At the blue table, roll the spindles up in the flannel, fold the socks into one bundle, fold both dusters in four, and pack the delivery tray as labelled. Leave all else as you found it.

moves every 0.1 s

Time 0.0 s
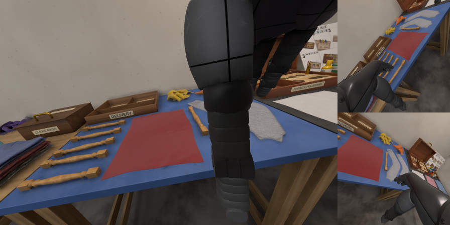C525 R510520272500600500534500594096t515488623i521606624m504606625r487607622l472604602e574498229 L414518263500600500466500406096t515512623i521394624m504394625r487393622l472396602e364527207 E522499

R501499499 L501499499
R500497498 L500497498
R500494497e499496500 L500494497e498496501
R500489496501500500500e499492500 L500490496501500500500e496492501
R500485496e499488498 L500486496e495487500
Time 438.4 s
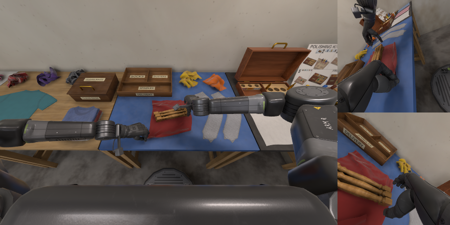C555 R528638353500599514493486599077t515502624i521592626m504594625r487595622l472595607e601566301 L466649307511599500414509451000t513453623i523452625m504449625r488453622l473452610e375565275 E500554

R497497487495503501500t500514500i500489500m500488500r500489500l500490502
R497498486494503501500t500515500i500488500m500488500r500488500l500487501
R497498485494503500500t500512500i500488500m500488500r500488500l500488500
R497499485494503500500t500509500i500489500m500488500r500488500l500490500
R497499486493503500500t500501500i500498500m500499500r500493500
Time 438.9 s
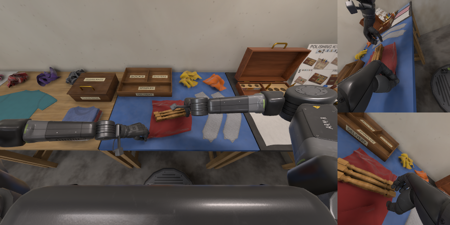C555 R526637345500600503499497600036t515522624i521573626m504573625r488575622l473576609e601566301 L466649307511599500414509451000t513453623i523452625m504449625r488453622l473452610e375565275 E500554

R496501486492503500500t500497500i500499500m500499500r500498500l500499500e496496504
R496501486492503500500t500502500i500498500m500497500r500497500l500497500
R496502486492503500500t500505499i500495499m500496499
R496503487492503500500t500500501i500499500m500499500r500499500l500500499
R497503488492503499500t500501500i500499500m500499500r500499500l500499500
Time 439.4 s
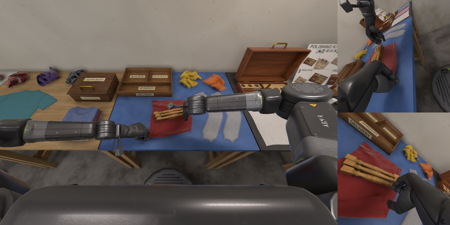C555 R524638338500599490505510599030t515525624i521569625m504570625r488570622l472572609e598566303 L466649307511599500414509451000t513453623i523452625m504449625r488453622l473452610e375565275 E500554

R497503489493503499500t500506499i500497500m500498500
R497502491495502500500t500501500i500499500m501500500l500499500
R499502494496502500500t500500501m500499500
R500500496t500498500
Rt500499500
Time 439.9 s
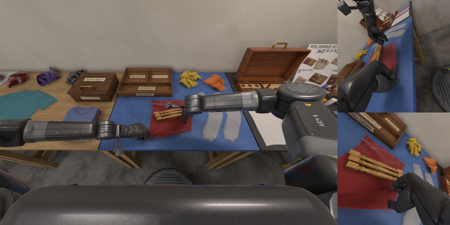C555 R523640333500598479509521597029t515525625i521568625m504569625r488569622l472571609e596567304 L466649307511599500414509451000t513453623i523452625m504449625r488453622l473452610e375565275 E500554

hold
hold
R500502500502501500500t500504500i500496500m500496500r500496500l500496500
R500504501504502500500t500505500i500495500m500495500r500495500l500495500
R500507501507503500500t500505500m500495500r500495500l500495500
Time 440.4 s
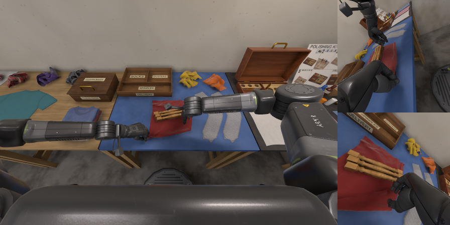C555 R522641334500599483511517598022t515528624i521565625m504565625r488565622l472567609e596568304 L466649307511599500414509451000t513453623i523452625m504449625r488453622l473452610e375565275 E500554

R500509502510504500500t500504499m500499499
R500512501511504499500t500501500i500499500m500499500
R500512501511504499500t500504499i500498499m500499500e493511501
R500512501508504500500t501508498i500495499m500497500e494509501
R500511502505503500500t500501500i500499500m501500500
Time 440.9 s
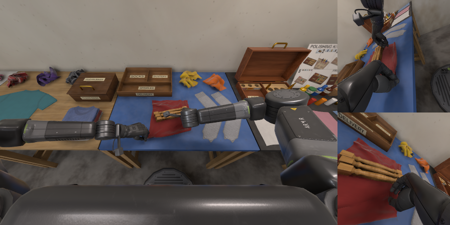C555 R522648336500600500518500598011t516535623i521561625m504562625r488564622l472566609e593573304 L466649307511599500414509451000t513453623i523452625m504449625r488453622l473452610e375565275 E500554

R500511501504501500500t500497501i500502501m500501500
R501511501503501500500i500503501
R501509501502501499500
R501506500
R501503500501500500500
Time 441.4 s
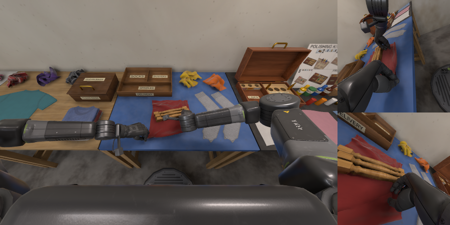C555 R522652336501600504520496598018t515531624i521563626m504564625r488564622l472566609e591577304 L466649307511599500414509451000t513453623i523452625m504449625r488453622l473452610e375565275 E500554

hold
hold
hold
R500499498t500503500i500496500m500498500r500497500l500497500
R500499496t500505500i500494500m500496500r500494500l500495500
R500500496t500505500i500494500m500496500
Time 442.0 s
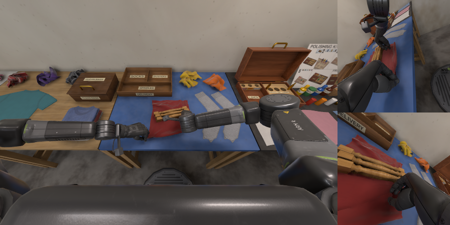C555 R522653336501600504520496598011t515534624i521559626m504561625r488560622l472562609e591577304 L466649307511599500414509451000t513453623i523452625m504449625r488453622l473452610e375565275 E500554

R500500496t500505500i500494500m500495500r500494500l500495500
R500499496t500504500i500494500m500495500r500494500l500495500
R500499496t500504500i500494499m500495500r500494500l500495500
R500499497t500504500i500493499m500495500r500494500l501495500
Rt500505500i500494499m500495500r500494500l501495500
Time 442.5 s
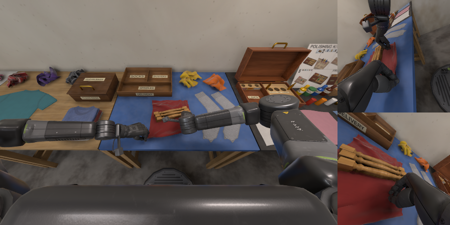C555 R522653334501600504520496598000t515538625i521553626m504555625r487552622l472556609e591578303 L466649307511599500414509451000t513453623i523452625m504449625r488453622l473452610e375565275 E500554

Rt500505500m500495500l500495500
Rt500507499m500495500r500497499l500495500
Rt500504499i499496499m500495500
Rt501511496i499492497m500499499
Rt502518493i498487495m501498498
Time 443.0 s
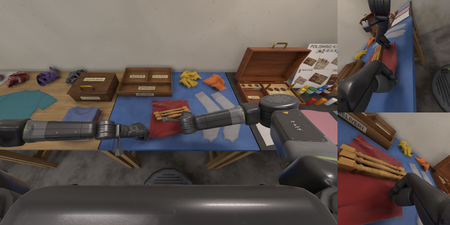C555 R522653334501600504520496598000t515539625i521551626m504548625r487547621l472549609e591578303 L466649307511599500414509451000t513453623i523452625m504449625r488453622l473452610e375565275 E500554

Rt503525490i498485494m501497497
hold
Rt504523491
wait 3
R501496499 L501496501500499501500
R503491498499499500500 L501492502500497502500
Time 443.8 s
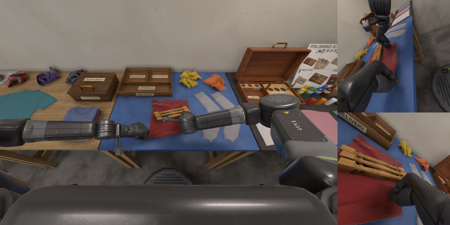C555 R522652334501600504519496598000t512542624i519551625m505549624r487547621l472549609e591578303 L466648308510599500414509450000t513453623i523452625m504449625r488453622l473452610e375565275 E500554

R504486496498497500500 L502488504500496502500
R505482495498497501500e510484500 L502485507500495503500
R506480494498496501500 L503485508500495503500
R507480493498495500500 L503486508500495503500
R507480492499495500500 L502487508500494503500
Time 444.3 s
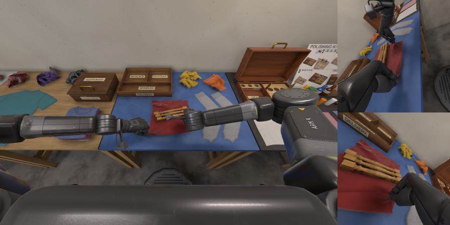C555 R524643331500600500512500599000t512542624i519551625m505549624r487547621l472549609e596571303 L467641312505600500419504442000t513453623i523452625m504449625r488453622l473452610e375564276 E500554

R507480491500494500500 L502486509500494503500
R507482490500493500500 L502487509500494503500
R507483491500494500500 L502488509500494503500
R506487493499495500500 L501490508500496503500
R504490495 L501493506500497502500
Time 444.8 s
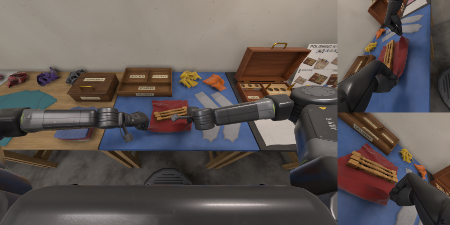C555 R527635327500600500502500600000t512542624i519551625m505549625r487547621l472549609e603565300 L467636316500600500424500435000t513453623i523452625m504449625r488453622l473452610e377562280 E500554

R503494497500498500500 L501496503
L500498500
hold
hold
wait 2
R500496505499499500500 L501495503500499500500
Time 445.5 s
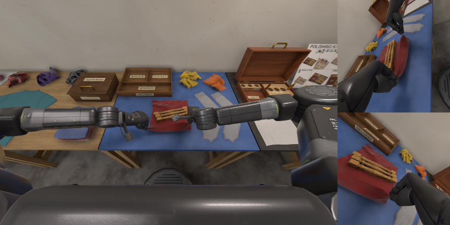C555 R528633327500600500500500600000t512542624i519551625m505549625r487547621l472549609e605564299 L467635317500600500425500434000t513453623i523452625m504449625r488453622l473452610e377562280 E500554

R501493510497498500500e499488502 L501491507500498500500
R502493514496498500500e502488501 L501491510500498500500
R502494515497497500500e502491500 L501492512500498500500
R502495516497497500500 L502493513500498500500
R501495517497497500500 L502494513501497500500
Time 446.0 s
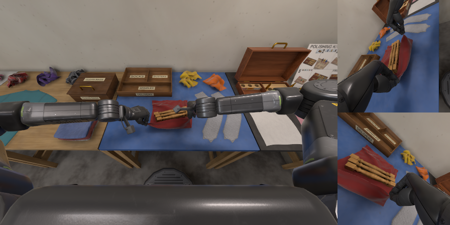C555 R528631333500600495496505600000t512542624i519551625m505549625r487547621l472549609e605559299 L468631322500600500427500431000t513453623i523452625m504449625r488453622l473452610e379560282 E500554

R501497518497497500500 L501496514e505495507
R502498518496497500500 L501497515500498500500
R502500519495497500500 L502499518499497501500
R502501521494497499500 L502501519498495502500
R502502523493496499500 L503501521498495502500
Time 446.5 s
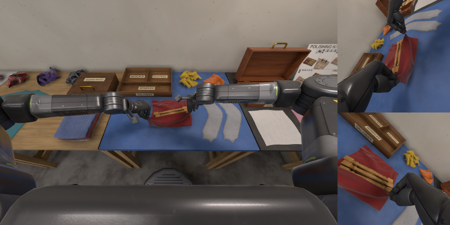C555 R529631344502599485490515598000t512542624i519551625m505549625r487547621l472549609e603557301 L468631332499600498432498427000t513452623i523452625m504449625r488453622l473452610e382558287 E500554

R502502524492496499500 L503502522498495502500
R502503524492496499500e487495509 L502503523498495502500
R502504524493496499500 L502503523498495502500
R501505524492497499500 L502504522498495502500
R501505524490498498500 L502505521497494503500
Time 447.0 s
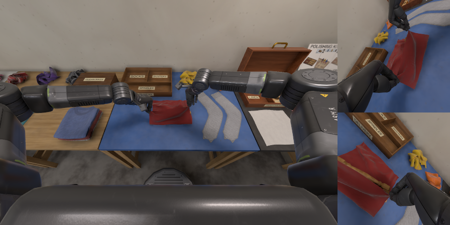C555 R530633357505595470484530594000t512542624i519551625m505549625r487547621l472549609e595556306 L469633344495600494439492421000t513452623i523452625m504449626r488453622l473452610e389558294 E500554

R501506523489498498500 L502506520497493503500e518499515
R500508522489498498500 L502507520497493503500
R500511520489498498500 L502510518497494503500
R500514518489499498500 L502513516496495502500
R500517514489500497500 L502515513496495502500
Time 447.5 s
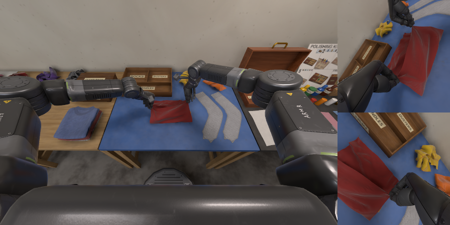C555 R530638368510586451482550585000t512542624i519550625m505549625r487547621l472549609e578562312 L470638354492599486449483415000t513452623i523452625m504449626r488453622l473452610e398559301 E500554

R499518511490500497500 L502516510497495502500
R499516505493500498500 L502515504497496502500
R499515501496500499500 L501514500497497502500
R499513498498500499500 L502512498498498502500
R499512497498500499500 L502512497498498502500
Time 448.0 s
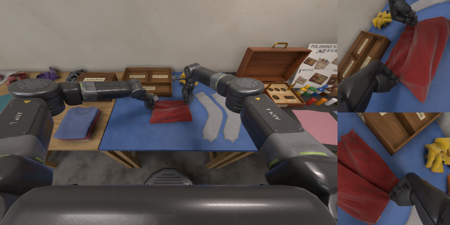C555 R529647370512579440484561577000t512542624i519550625m505549625r487547621l472549609e561570313 L471647357489597479456476413000t513452623i523452625m504449626r488453622l473452610e405564304 E500554

R499512495498500499500 L501512495498498502500
R498511494498501499500 L501511494498498501500e506503503
R499506495 L501506496
R500502497499500500500 L501501498499499500500
hold
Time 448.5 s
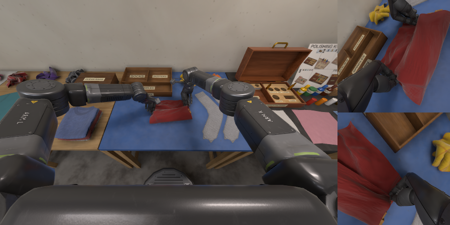C555 R528652368513577437485564575000t512542624i519550625m505549625r487547621l472549609e557573313 L471651355488596476458473413000t513452623i523452625m504449626r488453622l473452610e407565305 E500554

hold
R501498499
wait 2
R501499497500501500500
R501499494
R502499492500502500500
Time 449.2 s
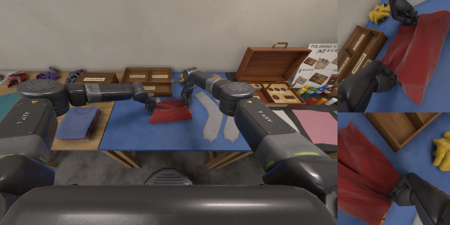C555 R529652368512576437486564575000t512542624i519550625m505549625r487547621l472549609e558573313 L471651355489596475459473413000t513452623i523452625m504449626r488453622l473452610e407565305 E500554

R503498490500504500500
R503499488500504500500e519494499
R502499487500504501500 L500499499
R502499487500504501500
R502499487500504500500
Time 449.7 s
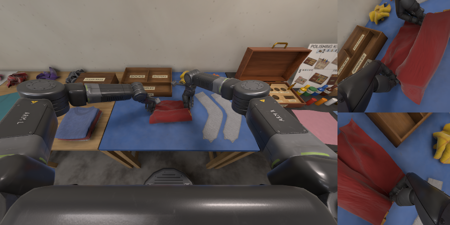C555 R529652362507577436491564576000t512542624i519550625m505549625r487547621l472549609e568571312 L471651355488596475459473413000t513452623i523452625m504449626r488453622l473452610e407565305 E500554

R502498487500504500500
R502498488500504500500
R502499488500504500500
R502499489500504500500
R502499491500503500500
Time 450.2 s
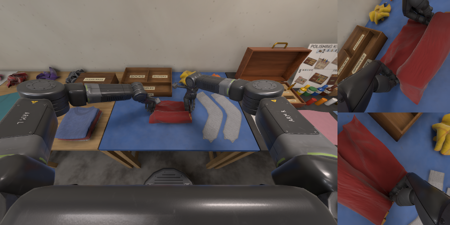C555 R530652356503577436496564577000t512542624i519550625m505549625r487547621l472549609e576570311 L471651355488596475459473413000t513452623i523452625m504449626r488453622l473452610e407565305 E500554

R501499493500502500500
hold
hold
hold
R502499499 L500500499
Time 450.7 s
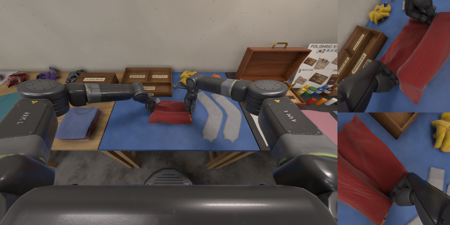C555 R530652355502577436498564577000t512542624i519550625m505549625r487547621l472549609e578570310 L471651355488596475459473413000t513452623i523452625m504449626r488453622l473452610e407565305 E500554

R504499499 L500501498
R505499500
R505499500 L501501497
R505499500
R504499499 L500501497
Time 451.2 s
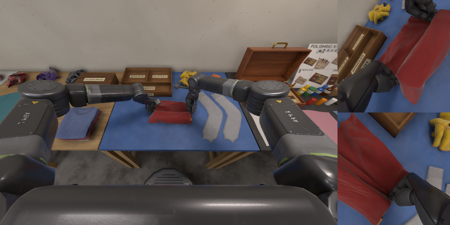C555 R533652355502577436498564577000t512542624i519550625m505549625r487547621l472549609e579570310 L471652354488596475459473413000t513452623i523452625m504449626r488453622l473452610e407566305 E500554

L500500498
R501499499
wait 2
Ll500499500
Rt504514494i501492497m500500499r500504501l499503500 Lt503492496i498506497m500502498r499496500l499497500
R501499500t503500498i502504500m499507500r500507500l499510501 L500499499500500501500t502506500i499495500m500495499r500493500l499491500
Rt502489500i501507499m500509500r500511500l499513500 Lt502514501i500488501m500491500r499482502l500486500
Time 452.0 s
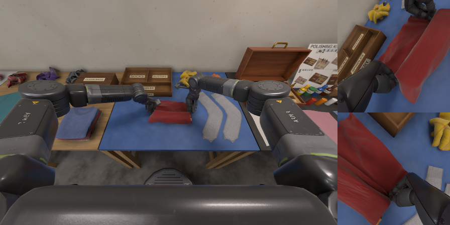C555 R533652355502577436498564577000t513543624i520549625m504551624r487550622l472552609e579570310 L471652354488596475459472413000t513452622i522450625m504448625r487450622l472448610e407566305 E500554

R501498500t502488500i501513501m500507500r500514501l500512500 L500498500t502518502i499487500r500486501l500488500
Rm500510501r500508500 Lt503518502i499488500m500491500r500491499
R501498501i501508500m500511502r500505500l501504500 L499498501t500508501i499494500m500495500l500496500
R502498501t500497501m500511503 Lt500501500i499498500m500498500
R505498502t500499501m499510503 L496498501
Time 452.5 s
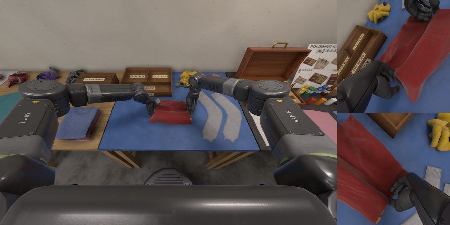C555 R534651356502577436498564577016t515530624i521562625m505560624r487563622l472565609e579570310 L471652355488596475459472413019t515470624i521437625m504437625r487437621l472435610e407566305 E500554

R510497502501500500500 L492497501501501500500
R513495503502500500500t500501500m499508502 L489495502
R514494503503500500500 L489494502502500499500
R510492504507500500500m500503501 L491492503503496499500
R507489505511501500500m500496499e517487496 L493490503503493499500
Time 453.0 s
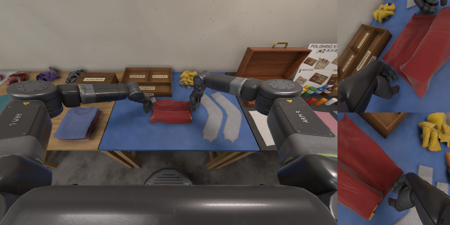C555 R539648359502582442498558582020t515531625i521563625m504569627r487563622l472565609e585567308 L466649356489597478461476411017t515469624i521437625m504437625r487437621l472435610e403564303 E500554

R504487505512501500500m500494499 L494488504503493498500
R504486505512501500500 L494487506504492498500
R503487505513501500500 L496487507504492499500
R502488506513501501500 L497487507504492499500
R500489505512501501500 L500488507504492499500
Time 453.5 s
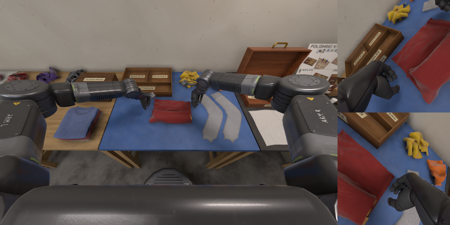C555 R541643363500593463499537593017t515531625i521563625m504563625r487563622l472565609e594561306 L463643361495599484474483405017t515469624i521437625m504437625r487437621l472435610e399563301 E500554

R498490504512501500500 L502490507505492499500
R495490504513500500500 L505491506506492499500
R493491504513500500500 L507491506506491499500
R491492504513501500500 L510491506506491499500
R489493504513501500500e499498501 L512492507506491500500e512500507
